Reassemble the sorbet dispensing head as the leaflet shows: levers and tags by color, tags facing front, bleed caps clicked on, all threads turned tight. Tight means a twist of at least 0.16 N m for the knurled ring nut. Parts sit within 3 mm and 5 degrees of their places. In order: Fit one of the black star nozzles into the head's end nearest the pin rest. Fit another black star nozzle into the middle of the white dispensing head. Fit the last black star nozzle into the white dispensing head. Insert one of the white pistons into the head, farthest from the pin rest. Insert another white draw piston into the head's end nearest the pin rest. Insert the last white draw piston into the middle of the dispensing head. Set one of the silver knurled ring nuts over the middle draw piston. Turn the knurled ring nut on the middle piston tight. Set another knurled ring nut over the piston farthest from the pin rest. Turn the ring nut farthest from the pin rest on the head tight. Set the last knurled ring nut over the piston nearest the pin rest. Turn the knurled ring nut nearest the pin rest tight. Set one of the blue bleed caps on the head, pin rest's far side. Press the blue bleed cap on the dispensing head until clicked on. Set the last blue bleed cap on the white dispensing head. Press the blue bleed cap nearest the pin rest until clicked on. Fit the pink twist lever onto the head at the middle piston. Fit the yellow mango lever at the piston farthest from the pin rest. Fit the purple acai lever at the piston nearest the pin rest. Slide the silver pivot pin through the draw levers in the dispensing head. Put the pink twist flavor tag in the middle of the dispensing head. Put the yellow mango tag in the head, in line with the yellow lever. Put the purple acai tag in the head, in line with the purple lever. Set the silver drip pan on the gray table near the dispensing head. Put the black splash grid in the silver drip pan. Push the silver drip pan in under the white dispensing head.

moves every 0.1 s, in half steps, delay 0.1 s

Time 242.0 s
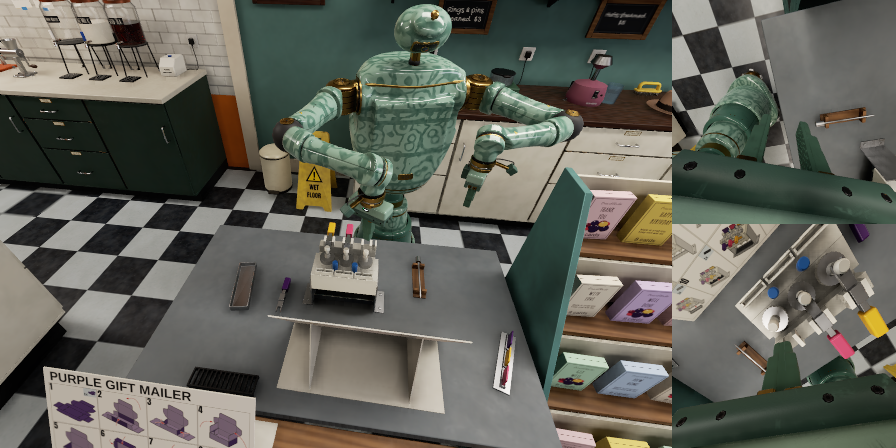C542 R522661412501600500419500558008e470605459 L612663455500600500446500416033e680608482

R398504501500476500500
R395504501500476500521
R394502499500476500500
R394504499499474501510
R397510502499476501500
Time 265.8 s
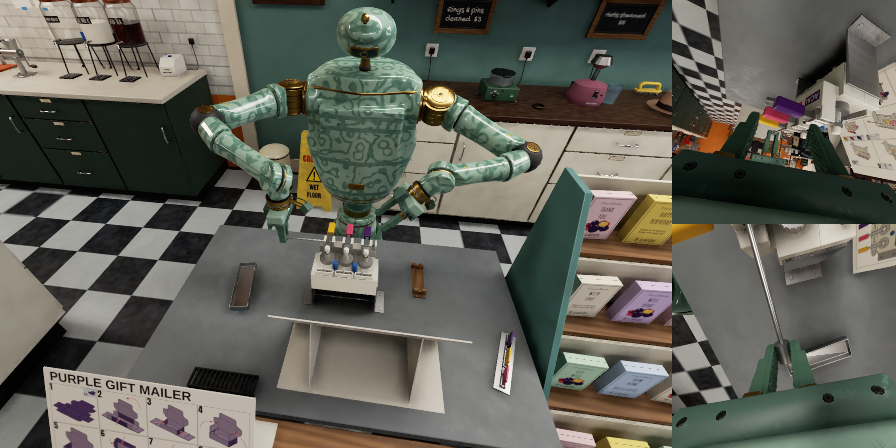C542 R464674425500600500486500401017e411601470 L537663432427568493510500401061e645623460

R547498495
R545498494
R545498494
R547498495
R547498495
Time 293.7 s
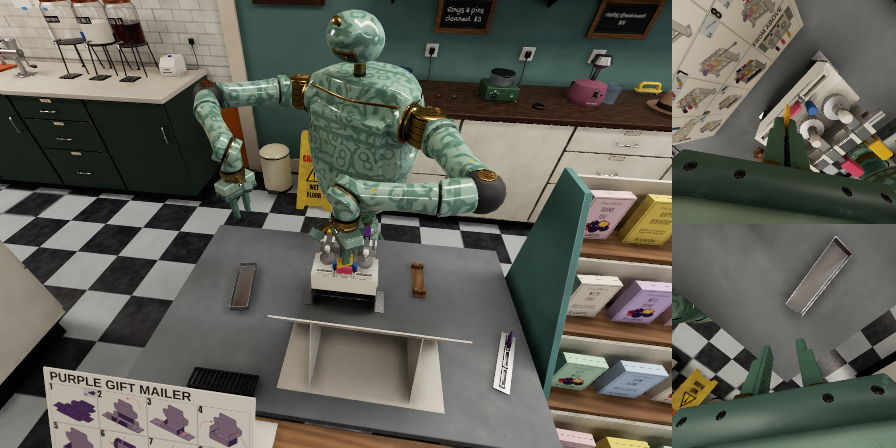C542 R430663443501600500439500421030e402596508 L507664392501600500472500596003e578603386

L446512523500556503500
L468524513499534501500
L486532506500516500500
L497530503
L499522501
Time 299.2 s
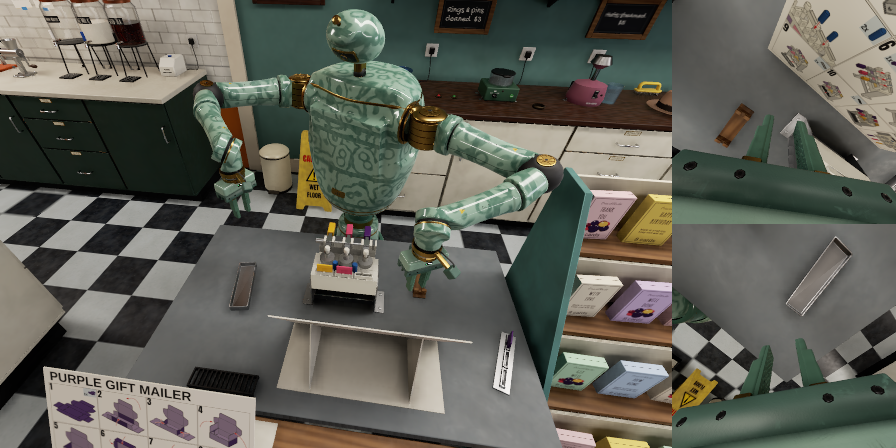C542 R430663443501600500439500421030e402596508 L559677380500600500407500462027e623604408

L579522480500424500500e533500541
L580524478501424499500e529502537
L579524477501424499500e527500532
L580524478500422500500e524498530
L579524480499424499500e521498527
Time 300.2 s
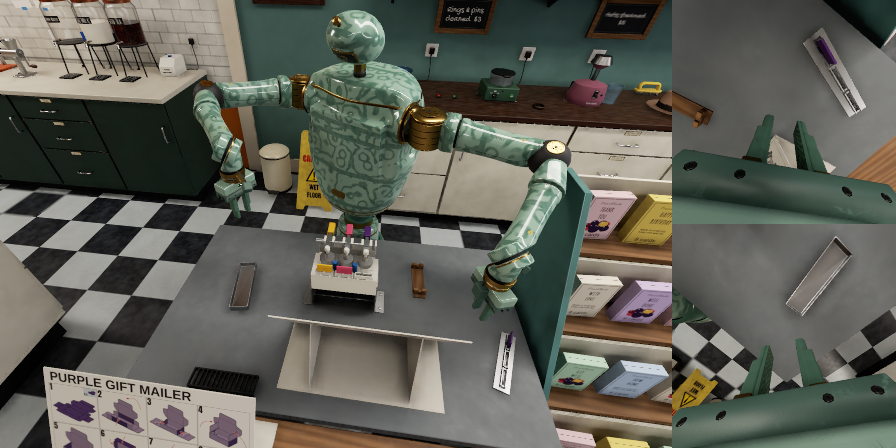C542 R430663443501600500439500421030e402596508 L602690369500600501525501403027e636604424

L579522480500424497500
L576522480500426497500
L566520481500436500500
L549514487500454500500
L530508493499472499500
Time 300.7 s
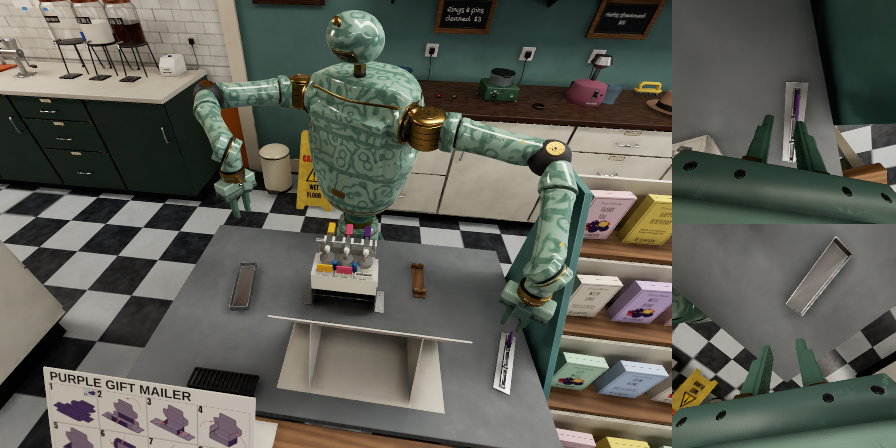C542 R430663443501600500439500421030e402596508 L623697363500600501581501441027e635603423

L511502497499488499500
L503500500
Le503504503
hold
hold
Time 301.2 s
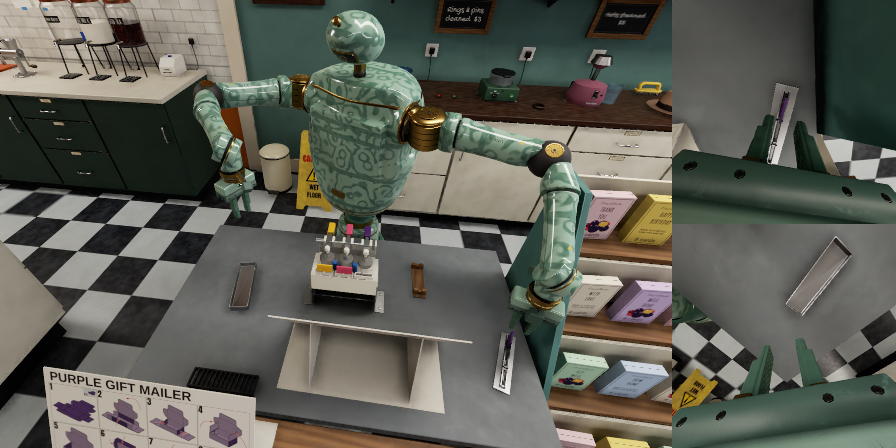C542 R430663443501600500438500421030e402596508 L627698363500600500588500452027e635604423

hold
L499510501
L499524501
L499538501
L500546503
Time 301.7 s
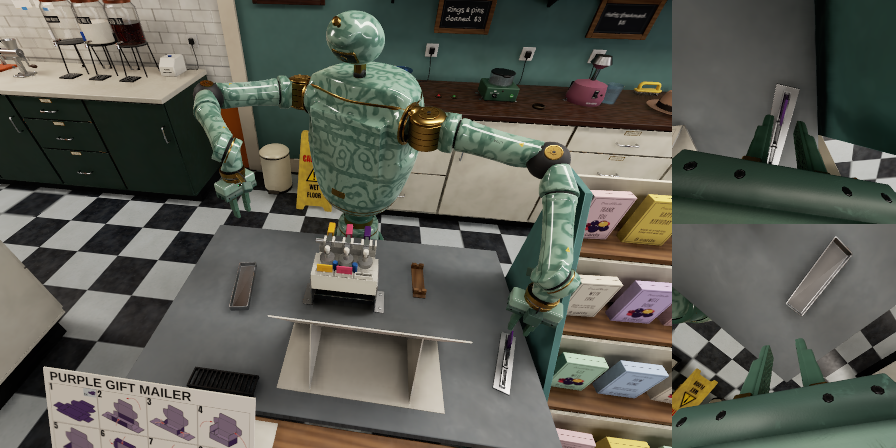C542 R430663443501600500439500421030e402596508 L626700363500600500588500452027e634604422

L500546503
L501540501
L500530500
L500520500
L501510501
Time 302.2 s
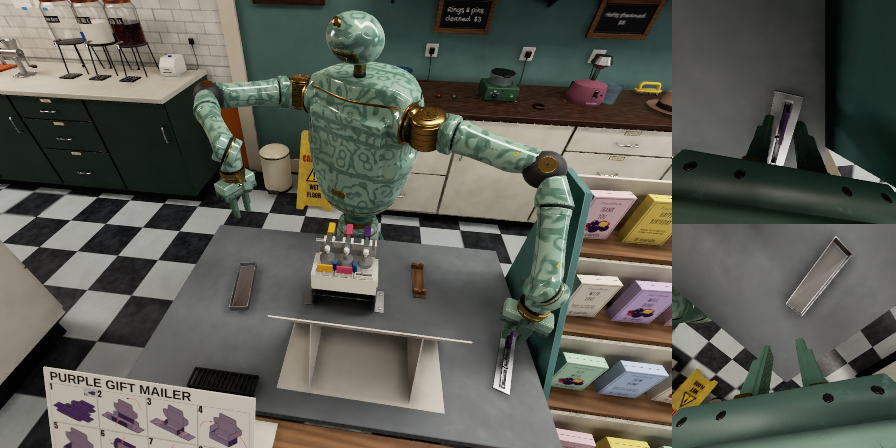C542 R430663443501600500439500421030e402596508 L626711363500600500588500452027e630607415

hold
hold
L500498500499500501473
hold
hold
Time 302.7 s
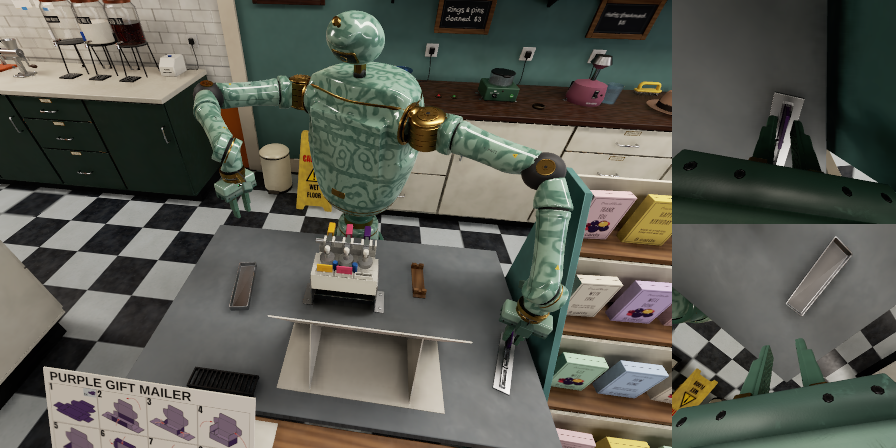C542 R430663443501600500439500421030e402596508 L626713363500600500587500452005e629607415

hold
hold
L499492501
L499484501
L496472501500504500500
L492462503500512500500
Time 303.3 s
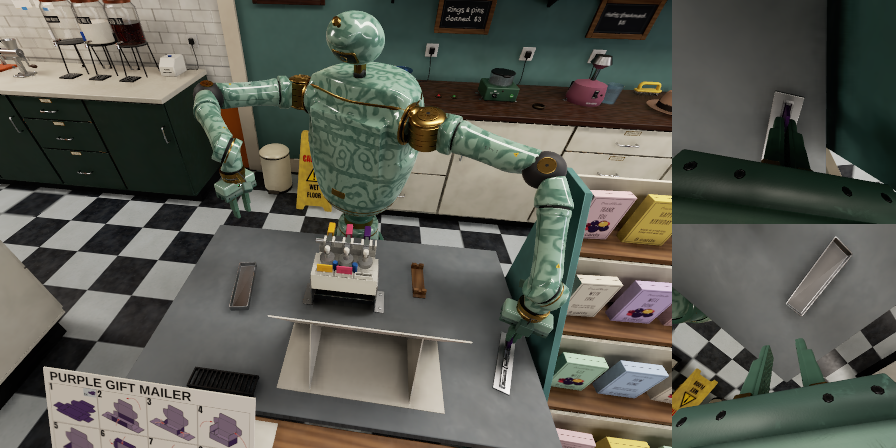C542 R430663443501600500439500421030e402596508 L626711363500600500587500452003e630607416

L475460509500530500500
L459464513500548500500
L445466516500564500500
L438470520500574500500
L435470520500580500500
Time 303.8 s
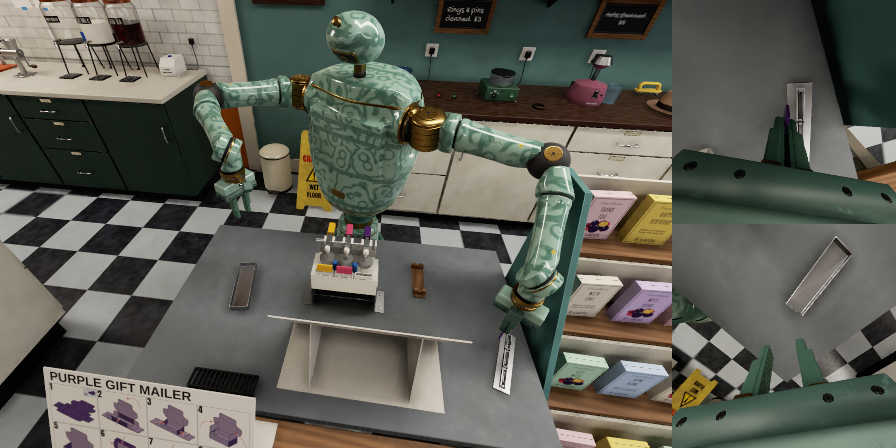C542 R430663443501600500439500421030e402596508 L618702365500600500566500425003e634604421

L434472522501580501500
L435472520501578501500
L435472520500578500500
L435472520500578500500e499504496
L434472522500578500500e499508493
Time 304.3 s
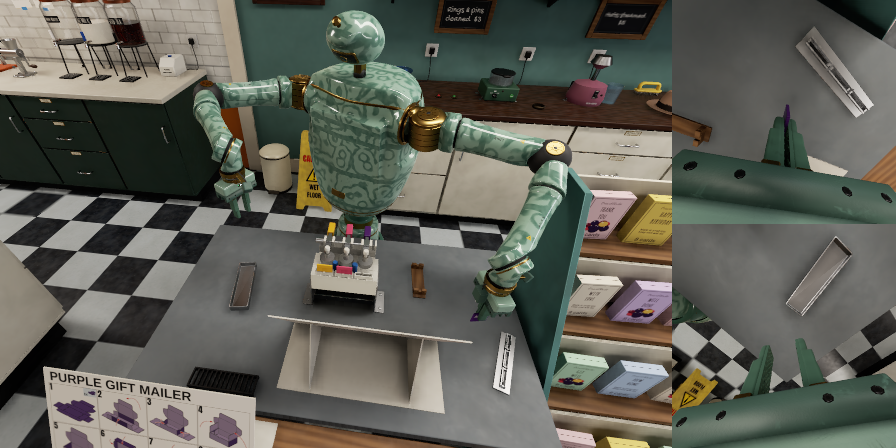C542 R430663443501600500439500421030e402596508 L601694370500600500499500400003e635603422

L434470522500580500500
L435470520500580500500
L435472520501578501500
L435472520501578501500
L435472520500578500500
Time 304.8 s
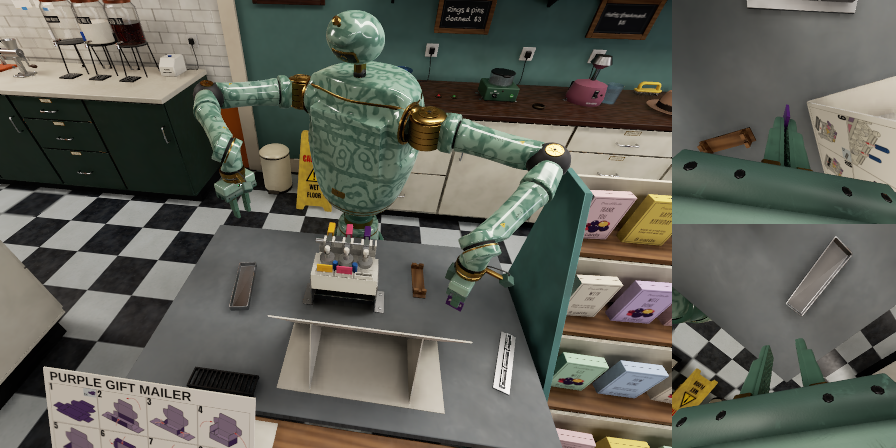C542 R430663443501600500439500421030e402596508 L583687375500600500431501427003e633604419

L435472520500578500500
L435472520500578500500
L435472520501578501500
L435470520500580503500
L435472520499578501500
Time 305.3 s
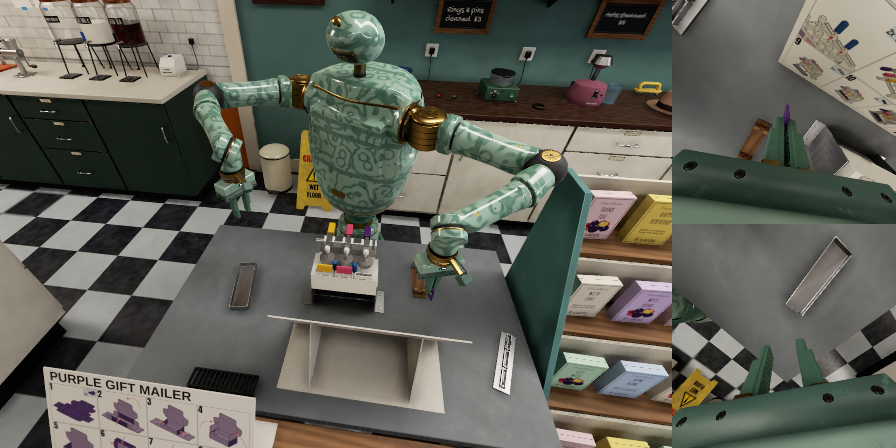C542 R430663443501600500439500421030e402596508 L565679381501600500400501492003e627604412

L435472520500578500500
L435472520500578500500
L435472520500580500500e456496462
L435476520500580500500e449490461
L436482519500578500500e449494464
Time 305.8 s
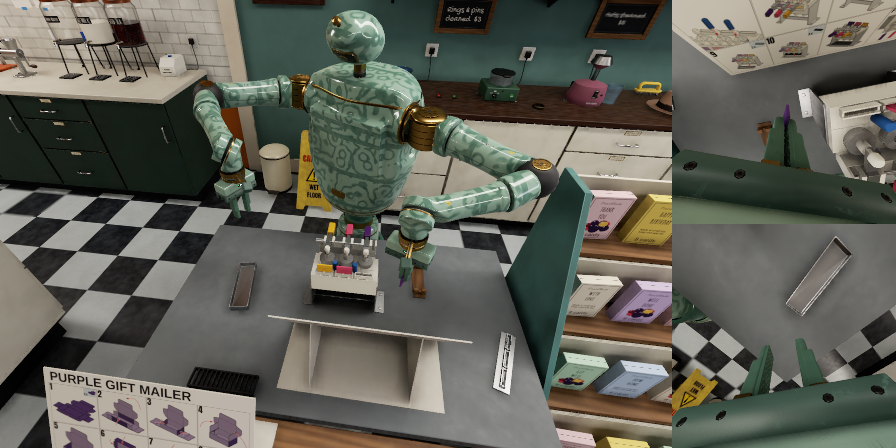C542 R430663443501600500439500421030e402596508 L547672386501600500421501561003e616605402

L435490520501578501500
L435494520501578501500
L438498520500576500500
L442502519499570501500
L451506516500560503500
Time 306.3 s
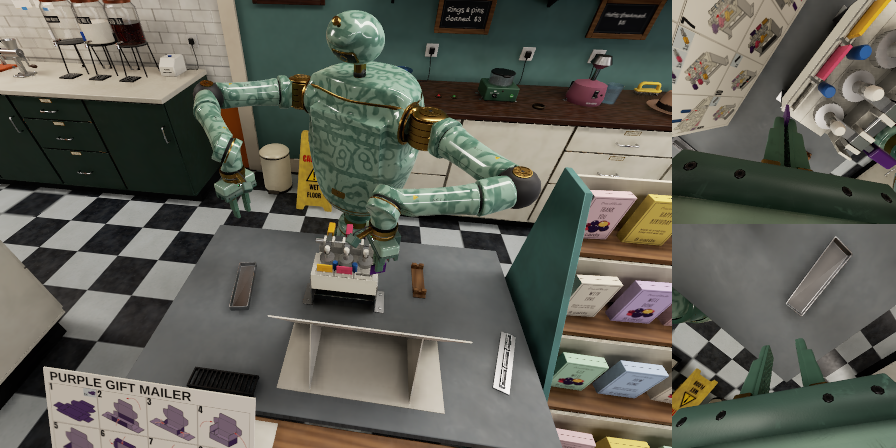C542 R430663443501600500439500421030e402596508 L530669391501600500482500598003e601605393

L468510510501540501500
L484510504500520500500
L494506503
hold
L501500501
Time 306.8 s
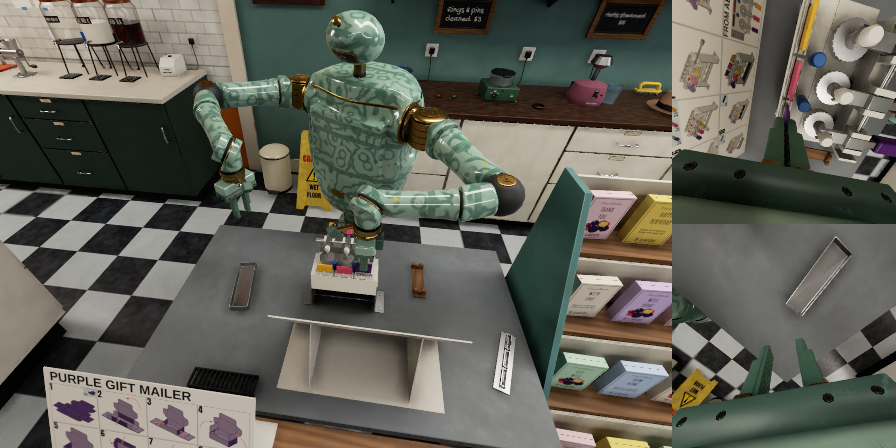C542 R430663443501600500439500421030e402596508 L522671393501600500514500599003e593607390

hold
hold
hold
L503504500503500517500
L504512501506502528500
L507516501506502525500
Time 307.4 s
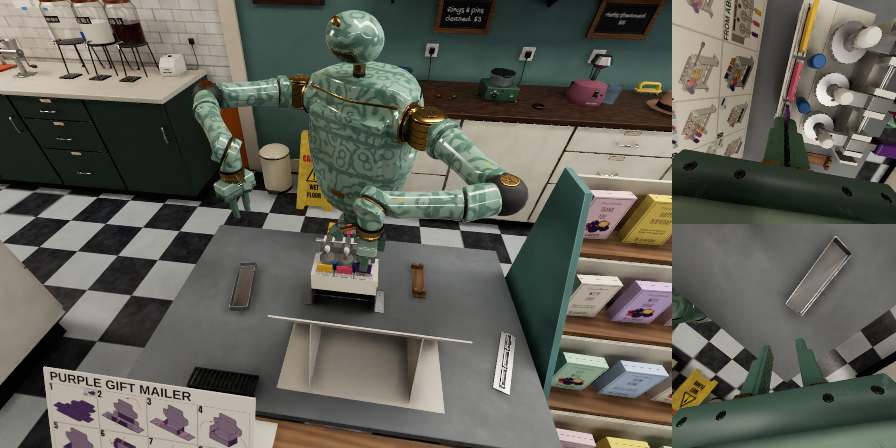C542 R429663443501600500439501421030e402596508 L522672393493600501514500599003e596608391

L504516501502500516500
L506510500501500507500
L508506500500500500500
L506504500499500487500
L501506501497500475500
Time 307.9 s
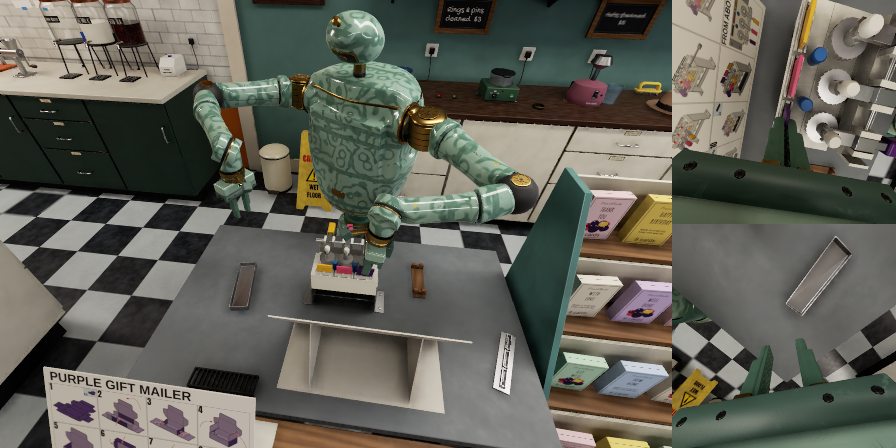C542 R430663443501600500438500421030e402596508 L524675393484599503515500599003e604610395

L499508501497500475500
L499508501497500483500
L499508501497500492500
L499510501
hold
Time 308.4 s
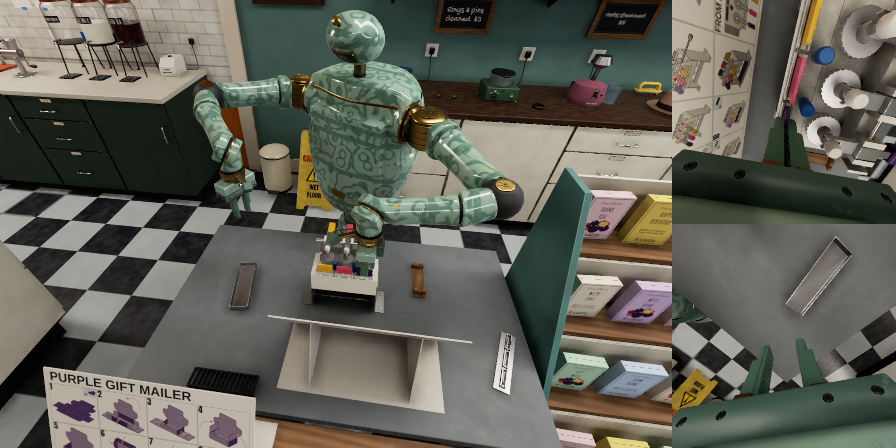C542 R430663443501600500439500421030e402596508 L523677393501600500514500599003e594610390

L501508501
hold
hold
L501508501501500501521
hold
hold
